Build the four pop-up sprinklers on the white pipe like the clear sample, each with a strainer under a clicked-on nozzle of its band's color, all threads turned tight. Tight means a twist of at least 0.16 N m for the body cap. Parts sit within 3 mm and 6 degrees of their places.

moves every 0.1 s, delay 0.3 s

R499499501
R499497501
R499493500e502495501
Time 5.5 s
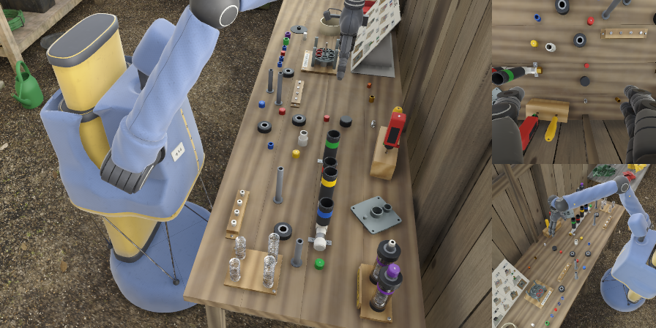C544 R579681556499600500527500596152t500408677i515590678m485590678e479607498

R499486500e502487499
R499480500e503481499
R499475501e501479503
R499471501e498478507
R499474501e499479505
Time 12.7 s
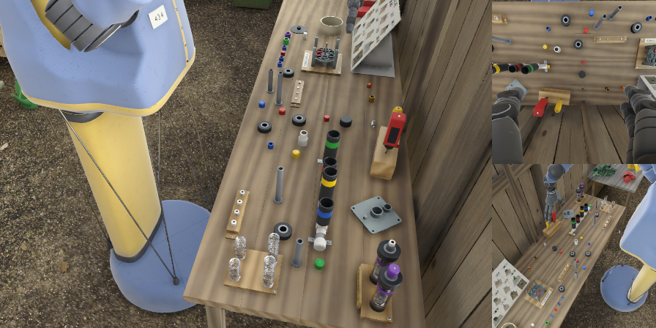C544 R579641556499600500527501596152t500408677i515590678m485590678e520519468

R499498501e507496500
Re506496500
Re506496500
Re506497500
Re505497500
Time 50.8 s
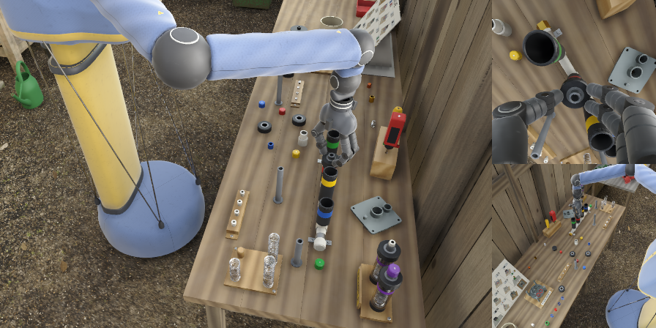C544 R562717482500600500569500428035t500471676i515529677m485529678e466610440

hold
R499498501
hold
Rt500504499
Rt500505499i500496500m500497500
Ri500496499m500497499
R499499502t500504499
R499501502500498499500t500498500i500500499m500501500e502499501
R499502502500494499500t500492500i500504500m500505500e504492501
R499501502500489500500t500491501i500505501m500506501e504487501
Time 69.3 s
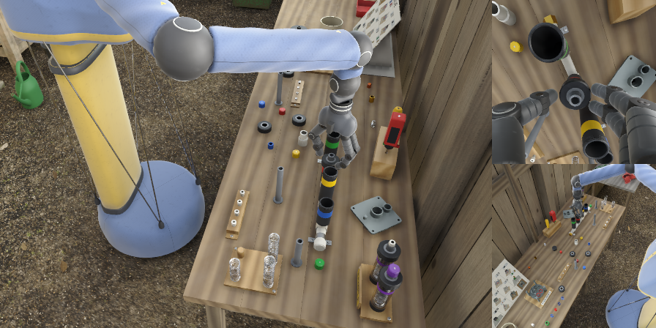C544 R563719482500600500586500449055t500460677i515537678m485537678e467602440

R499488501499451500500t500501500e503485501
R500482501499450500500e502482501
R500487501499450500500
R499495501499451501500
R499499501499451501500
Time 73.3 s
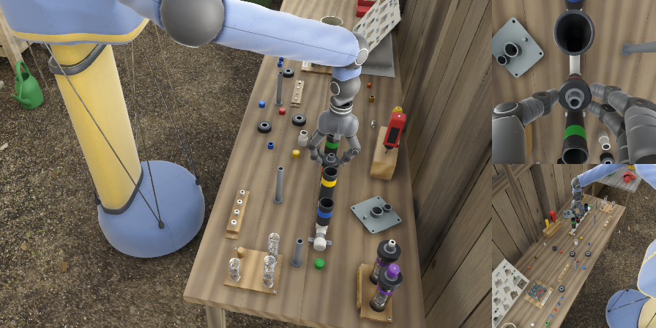C544 R563721481500600500410500544044t500466676i515533678m485532678e472588443

R497498501500535500500
R497498502500523500500
R498498502500511500500
hold
hold
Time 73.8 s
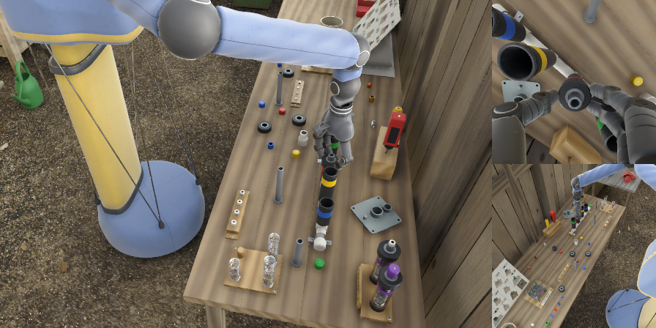C544 R563721481500600500462500592044t500466676i515533678m485532678e470593441

Rt500512497i500492498m500492498
R497497502t500503500i500498500m500498500
Rt500499500i500501500m500501500
R498495501t500498500i500503500m500503500
R498485501t500498500i500504500m500504500
R498477502
R499482502i500501500
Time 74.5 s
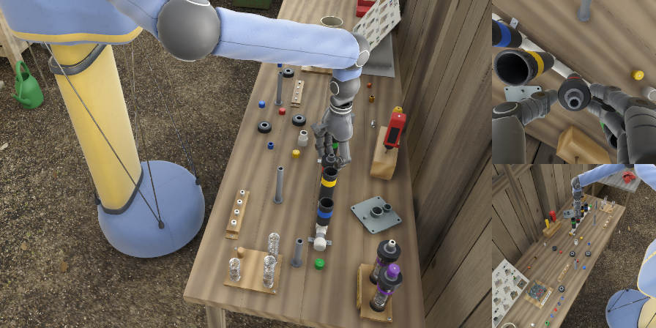C544 R563721481500600500464500593049t500463677i515534678m485533678e470593441

R499493501
Rm500501500
hold
hold
hold
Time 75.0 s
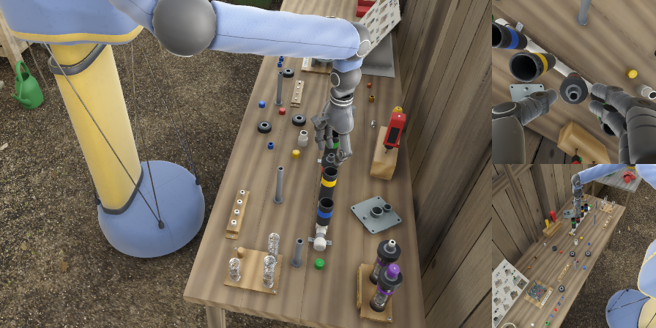C544 R562715481500600500464500593052t500462677i515537678m485536678e469591440

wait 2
R499498500
hold
R499498501
hold
R498493502t500509500i500491500m500491500
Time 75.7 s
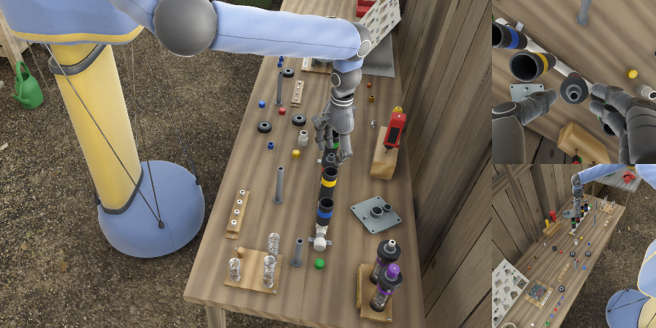C544 R562715481500600500464500593052t500462677i515537678m485537678e469590440

R496483503500499500500t500513500i500488500m500488500
R486476507500495500500i500488500m500488500e493485494
R471476515500489500500t500505498i500496499m500496499e487473490
R458483518500484500500t500503500i500497500m500497500e481477487
R452491517500481501500t500506498i500497499m500496499e478489485
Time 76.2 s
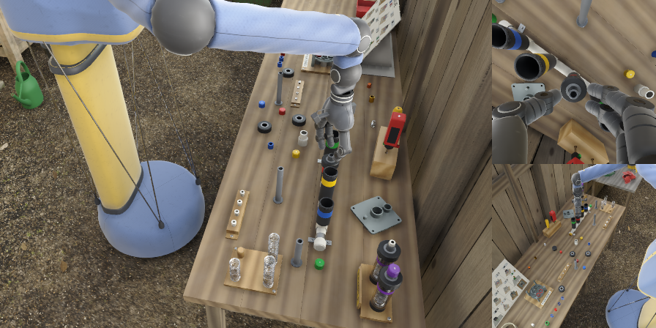C544 R560709482500600500462500592031t500473677i515527678m485526678e467587439

R451499512500480501500t500511497i500492498m500492498e477499485
R451503507501479501500t500502500i500498500m500498500e473502483
R450510502501479502500t500496502i500501501m500502501e471505482
R451512497500479501500e469506482
R453514492500479501500t500496501e467507482
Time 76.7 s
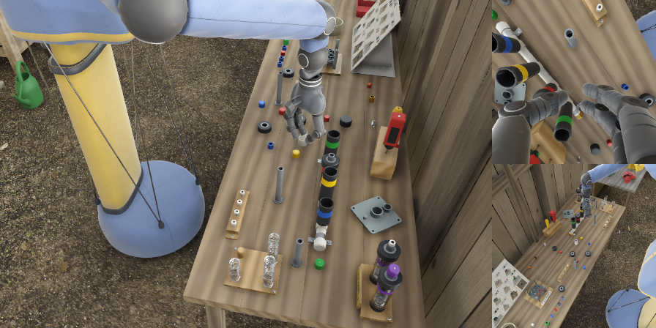C544 R536706489500600500433500574015t500482674i515520677m485520677e454580430

R454518487500480502500e466511482
R458520483500481502500e464516482
R462524480500482501500
R465529478500484501500
R470530478500486501500
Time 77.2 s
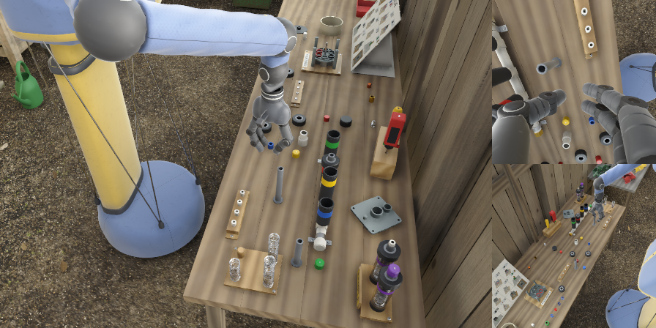C544 R512715484499600500410499544025t500476677i515523678m485523678e436584421

R476532482500489500500
R484531487500493500500
R490526492500496500500e496509499
R495519497500498500500e500506500
R498511500e502505501
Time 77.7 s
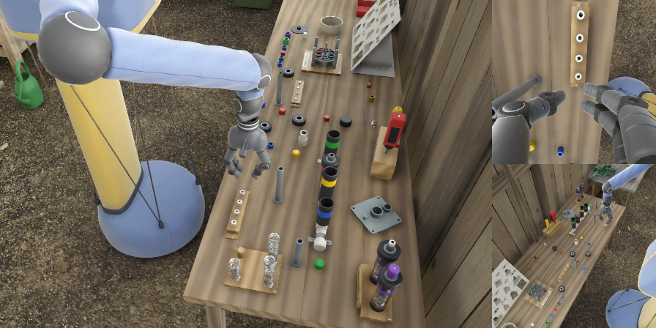C544 R497732473497600501402497521025t500475677i515523678m485523678e424592417

R499504501
hold
hold
hold
hold
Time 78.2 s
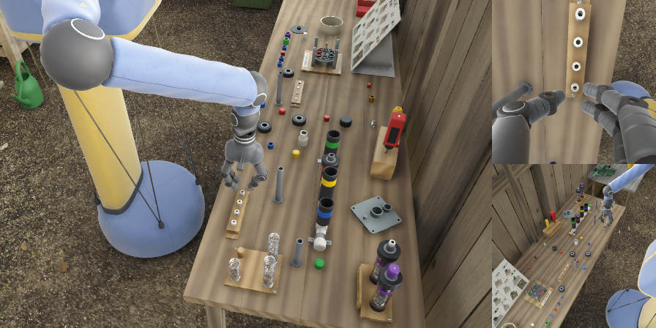C544 R496738472497600501402497520025t500475677i515523678m485523678e425594417

hold
R500499502
hold
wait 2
R499505501t500506500i500495500m500495500
R498511502
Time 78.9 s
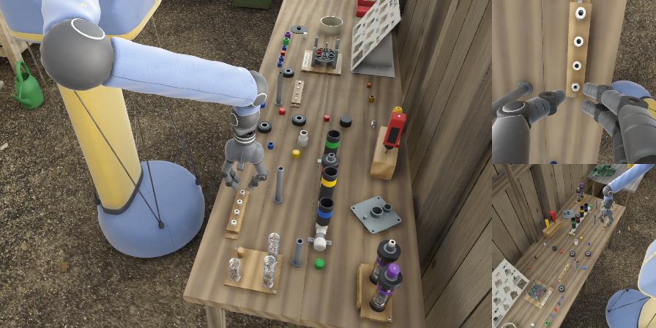C544 R496738472497600501402497520025t500475677i515523678m485523678e425594417

R498514502t500506500i500495500m500495500
R499512501t500506500i500495500m500495500
R500509501t500505500i500495500m500495500
R499507501t500506500i500495500m500495500
Rt500501500i500499500m500495500
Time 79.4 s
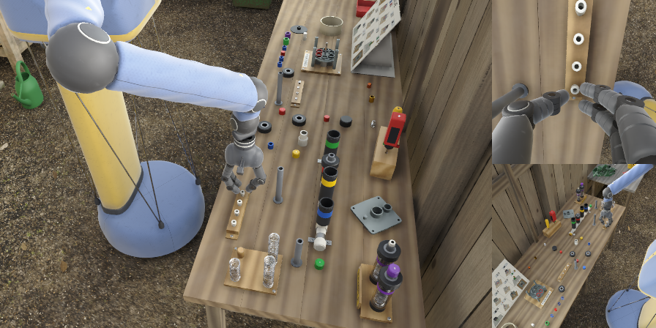C544 R496744473497600501402497520012t500483677i515517678m485518678e427597418

R499500501m500495500
Rm500495500
Rt500502499m500498500
R499498501t500505498i500496499m500499499
R499493501t500506498
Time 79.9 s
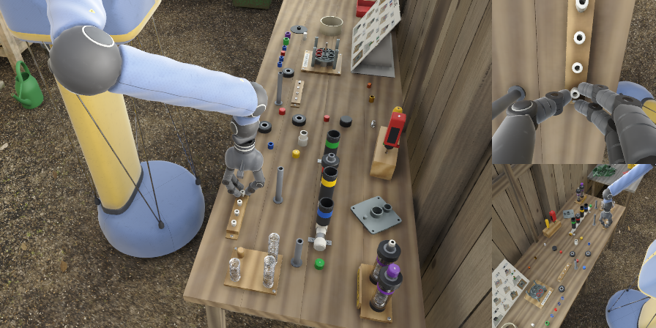C544 R496746472497600501402497520006t500485677i515515678m485510678e427598418

R499485502m500499499
R501473504i500495498e494489497
R505464507t500503499e499484499
R514459515
R523460522
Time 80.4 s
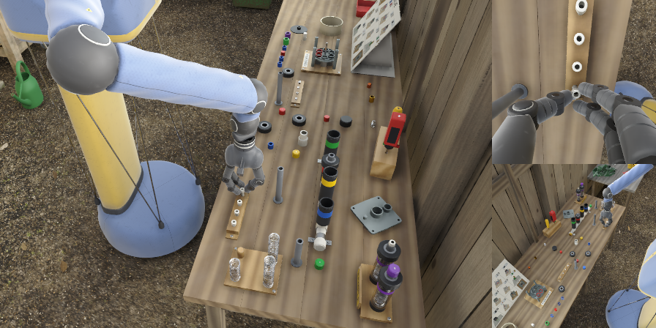C544 R496742473497600501402497520003t500487676i515516679m485509677e426597418

R530464526
R535468527
R539472525
R541475522
R545477517e537487519
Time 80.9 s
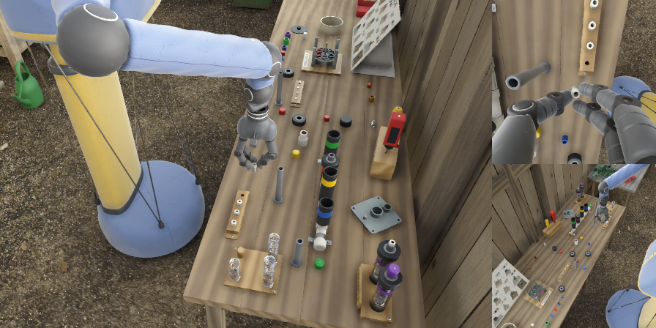C544 R510721483498600501402498520003t500487677i515516678m485509677e437588421

R547479513
R549481508
R550485502
R550487495e529495520
R548489491e527494520
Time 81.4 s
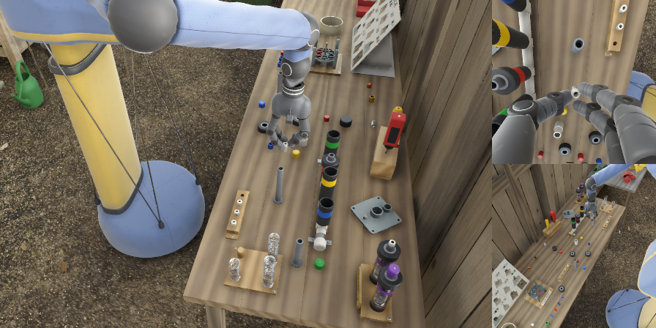C544 R534710491497600501402497520003t500487677i515516678m485509677e456582432

R542491489
R533494489
R524496491
R515498493
R507499497
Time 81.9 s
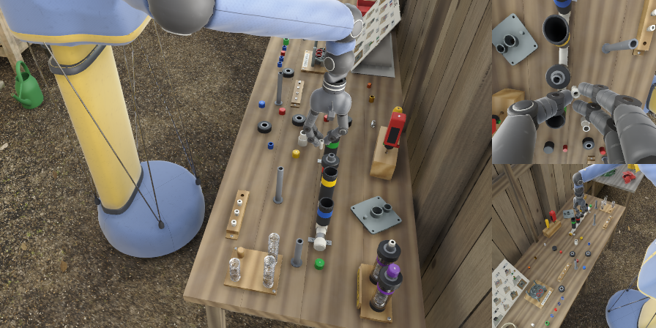C544 R557706486497600501402497520003t500487677i515516678m485509677e468579440

hold
hold
hold
hold
hold
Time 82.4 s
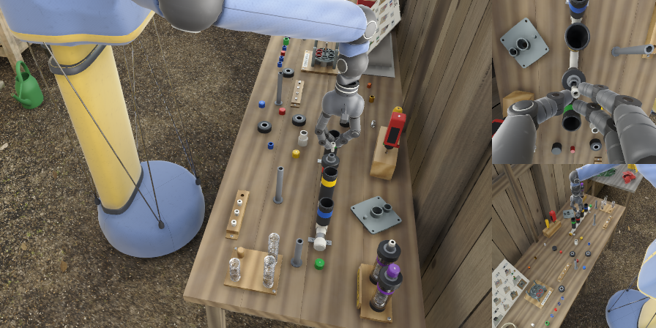C544 R563706483497600501402497520003t500487677i515516678m485509677e472580443

hold
hold
R498498501
hold
hold
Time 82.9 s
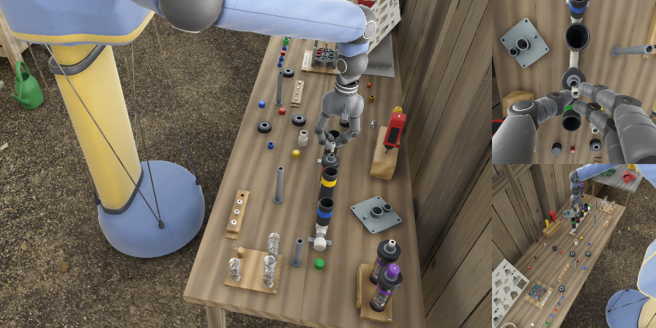C544 R563706484497600501402497520003t500487677i515516678m485509677e472580443

hold
R501501501498500504500
R502504500497500507500
R502507502e520502518
R500510501499500502500e509504507
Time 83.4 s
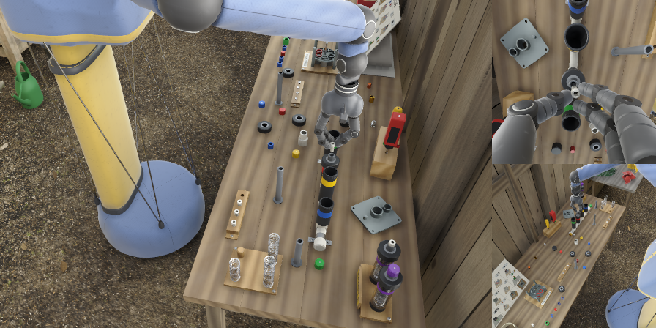C544 R563706483495600500402496520003t500487677i515516678m485509677e474580445

R498511501
R497512501
R499509501
R500505501
hold
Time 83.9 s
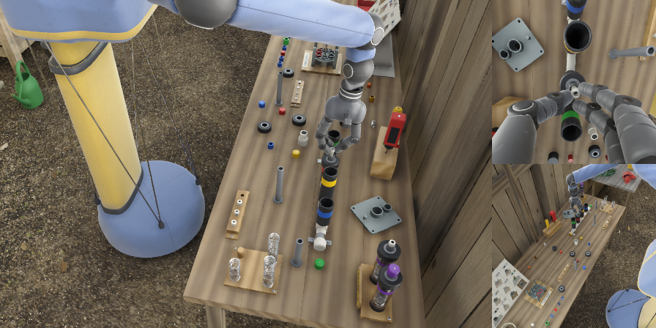C544 R563712483490600498402491520003t500487677i515516678m485509677e478581449

hold
hold
hold
R499499501t500501500i500497499
R500500501t500501500i500499500
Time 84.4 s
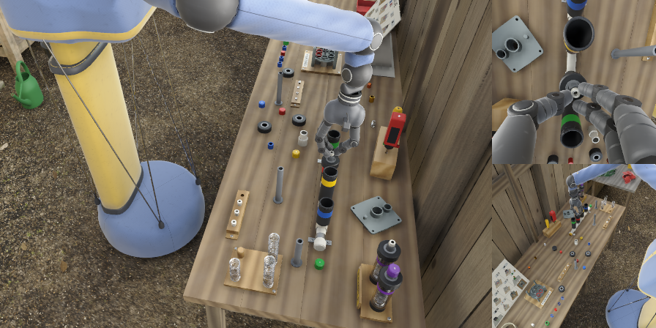C544 R563714483491600498402491520003t500487677i515516678m485509677e479583449

Rt500499500i500502500m500502500
R499500501t500497500i500503500m500503500
R498498501t500496500i500504500m500505500
R498495502t500491500i500508500m500510501
R499485503t500483500i500515500m500518501
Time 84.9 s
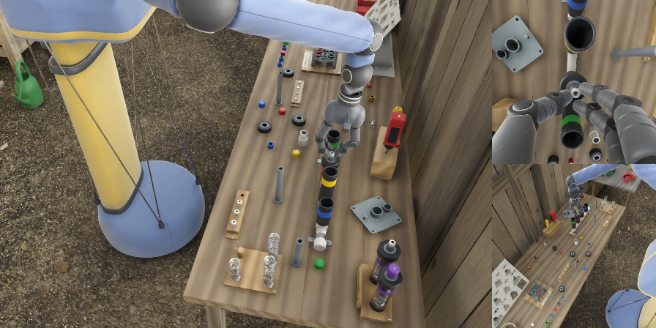C544 R564714483491600498402491520005t500486677i515517679m485509677e479583449

R498474506t500486500i500510500e500487501
R494467520t500492499m500511500e503474505
R488469536e505473508
R485479548
R483493553500500500500
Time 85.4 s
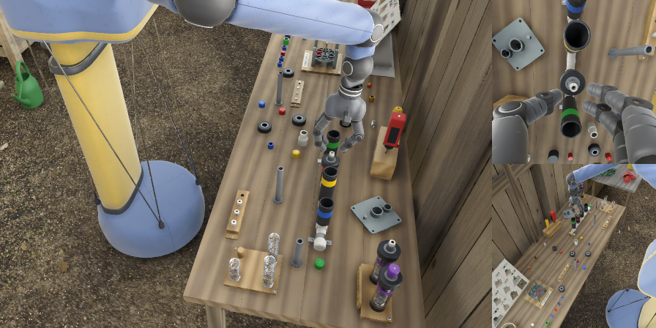C544 R563706486491600498402492520038t500469677i515530679m485528678e478576449

R484501553501500499500
R484507553
R484511553e516510515
R484513553501500499500e516510516
R484515553e516512516
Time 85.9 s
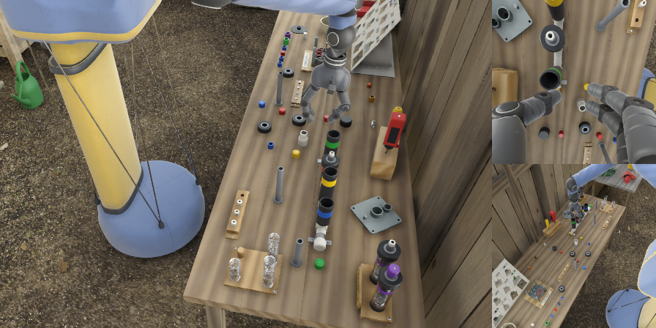C544 R555702513492600498402493520039t500469676i515530679m485530678e483574453

R483517551501500499500e516516517
R484518551e518518520
R485520551501500499500e519519523
R485522550e519520523
R485524548501500499500e518523524
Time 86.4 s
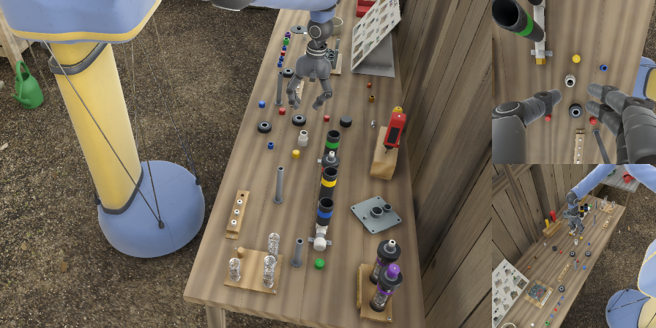C544 R548710538494600499402494520039t500469676i515530679m485530678e490578461

R485525548502500499500e517524525
R486527547
R486530545
R487531542
R490530533e508534521
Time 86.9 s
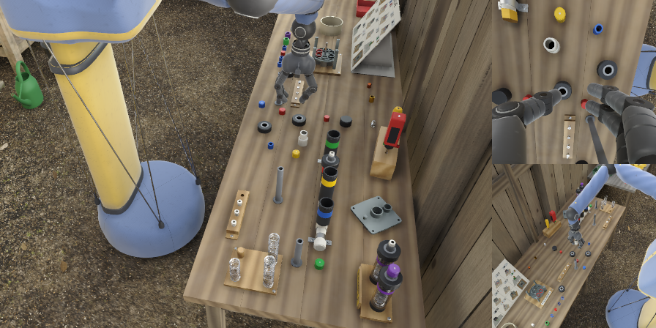C544 R540724564495600500402495520039t500469676i515530679m485530678e501588475

R491528525
R494522514
R497515507
R499507503
R499502502500500499500
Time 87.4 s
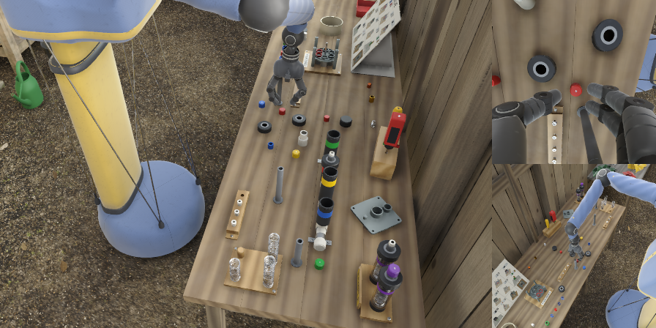C544 R535741582495600500402495520039t500469676i515530679m485530678e508606491

hold
hold
R499506501t500503500i500494499m500496500
R498513501t500504500m500495500
R498515501i500494499
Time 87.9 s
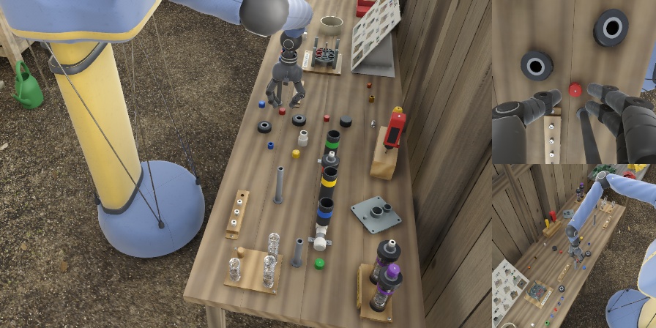C544 R535743583496600500402496520039t500469676i515530679m485530678e508608491

R500512501t500504500i500495500m500495500
R500509501t500504500i500496500m500495500
R499507501t500504500i500496500m500495500
R499504501t500504500i500495500m500495500
Rt500504500m500495500
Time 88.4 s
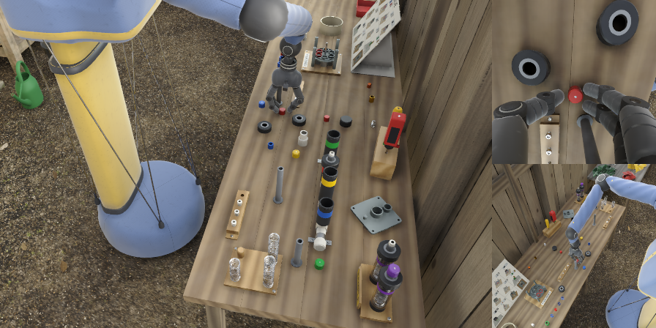C544 R535750583496600500402496520026t500474676i515522678m485523678e508612492

Ri500496500m500495500
Rt500504500i500495500m500495500
R499498501t500499500i500495500m500501500
R499493500t500504499i500497499m500496499
R499485500t500515494i500490495m500488495
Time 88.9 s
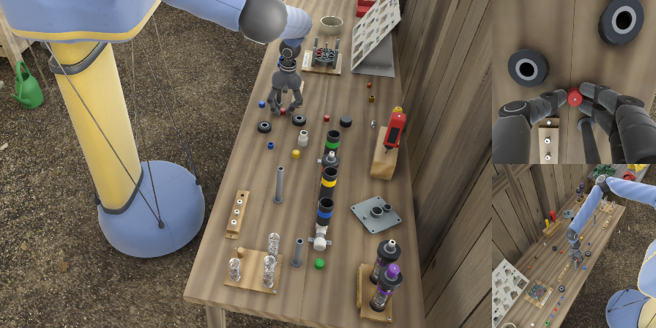C544 R535751583496600501402496520017t500478676i515517678m485518678e508613493

R500473498t500521491i500487494m500484494
R501464494m500485494e498476487
R504458484t500519492i500487495m500484494e496471483
R507457476t500521491i500484494m500482493e491470475
R509460468t500523489i500482492m500480491e487472471
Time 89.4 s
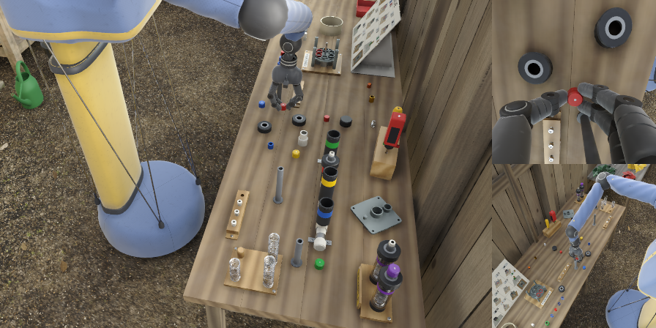C544 R535741581497600501402497520013t500480675i515515677m485516678e507606489

R510464462t500526488i500480491m500478490e484474469
R511470459e482478469
R512473457e481481470
R513477455e481483471
R513479454e480483471
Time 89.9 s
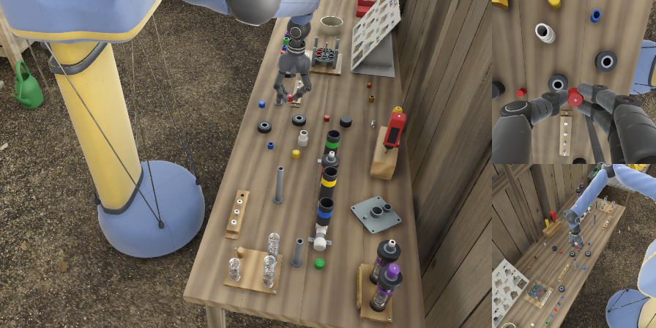C544 R540722563497600501402496520012t500481675i515514677m485516678e500591474

R513482453
R514483451
R514485451
R513486452
R514487452e482491481
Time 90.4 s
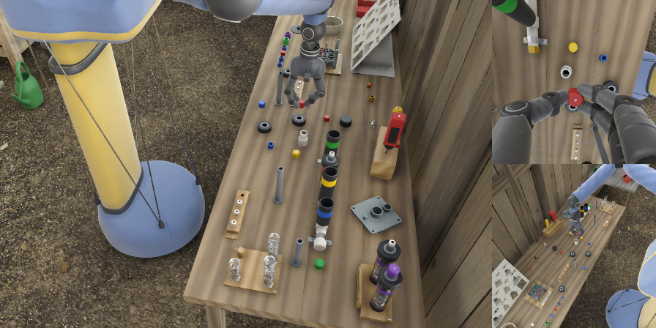C544 R548711537496600501402496520012t500481675i515514677m485516678e488583459

R514488452e484491484
R514489451e486493487
R513490450
R514490450
R514490452
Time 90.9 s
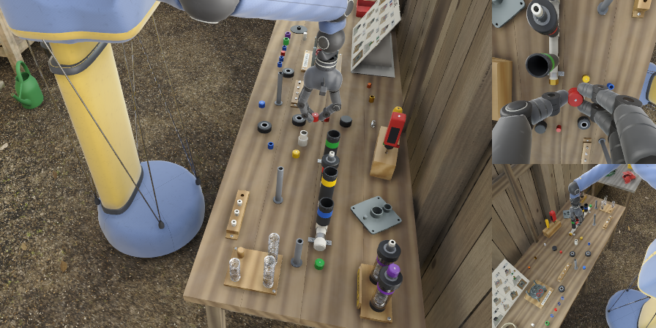C544 R555706510496600501402496520012t500481675i515514677m485516678e478578449

R511492458
R509493467
R507494476e498496499
R504495484e501498501
R501497492
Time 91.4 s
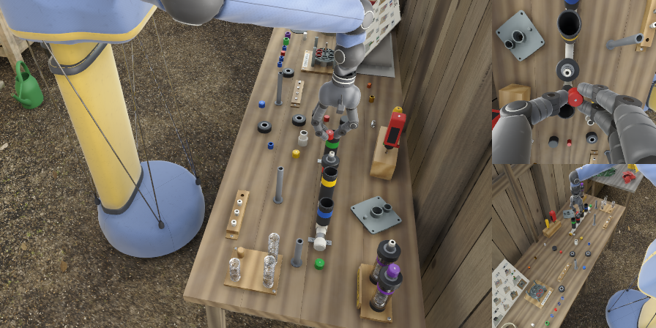C544 R562702486496600501402496520012t500481675i515514677m485516678e472576444

hold
R499499501
hold
hold
hold
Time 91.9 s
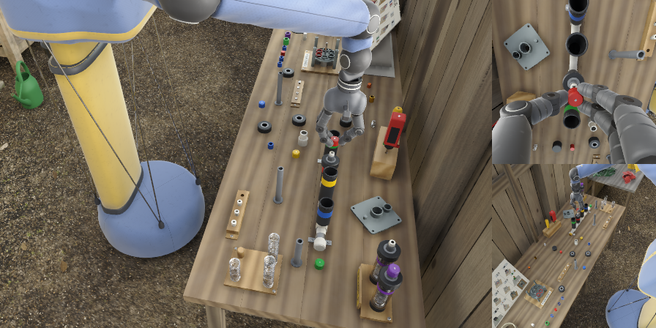C544 R563701481496600501402496520012t500481675i515514677m485516678e472575443

R499506501502500501500t500529485i500477490m500474488
R498513501503500502500t500530484i500476489m500473487
R498518501503500502500t500531484
R499519501
R499515501m500472487
R499509502
